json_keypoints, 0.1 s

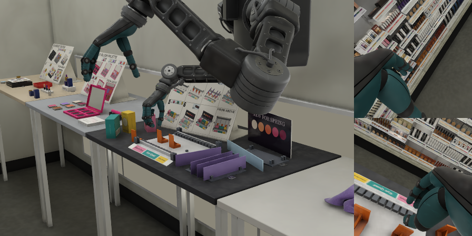R 337 -435 104, -4 16 -99, 88 48 4, 21, tips 15 29 124, 24 65 126, 6 65 125, -10 40 66. L 460 301 433, 0 0 -100, -100 0 0, 96, tips 15 12 123, 21 -106 124, 4 -106 125, -12 -107 122. Base. Camera 398 1477 617, -8 -97 -25, -100 9 -4
{"right": {"points": [341.8, -453.8, 222.0, 318.8, -444.3, 102.9, 354.5, -424.9, 104.5], "thumb": [15.3, 29.1, 124.4], "index": [23.5, 64.8, 125.6], "middle": [6.3, 64.6, 125.1], "ring": [-9.9, 40.4, 65.8]}, "left": {"points": [460.5, 300.9, 552.7, 402.5, 300.9, 432.7, 518.5, 301.0, 432.7], "thumb": [15.1, 12.0, 123.1], "index": [21.1, -105.7, 124.2], "middle": [4.0, -106.2, 125.3], "ring": [-12.5, -106.9, 121.5]}, "base": [0.0, 0.0, 0.000]}

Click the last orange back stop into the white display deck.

{"right": {"points": [392.5, -505.5, 220.7, 362.2, -489.7, 103.9, 396.5, -468.4, 104.9], "thumb": [15.5, 29.1, 124.3], "index": [23.5, 64.9, 125.6], "middle": [6.3, 64.7, 125.1], "ring": [-10.0, 40.9, 65.5]}, "left": {"points": [460.3, 301.2, 552.7, 402.4, 301.2, 432.7, 518.4, 301.2, 432.7]}}
